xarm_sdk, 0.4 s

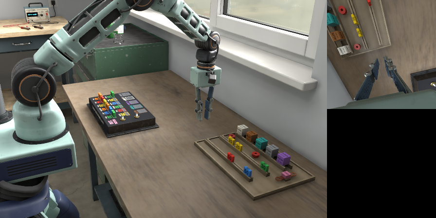R 607 80 102, 0 -1 -100, -100 1 0, 21. Base. Camera -14 -897 645, 38 83 -41, 91 -42 0
arm.set_servo_cartesian([607.3, 80.0, 102.5, 179.9, -0.7, -90.8])
arm.set_gripper_position(128)
base.move(0.0, 0.0, 0.0)

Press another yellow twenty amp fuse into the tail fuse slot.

arm.set_servo_cartesian([648.3, -4.0, 99.9, 180.1, -0.9, -90.8])
base.move(0.0, -0.1, 0.0)
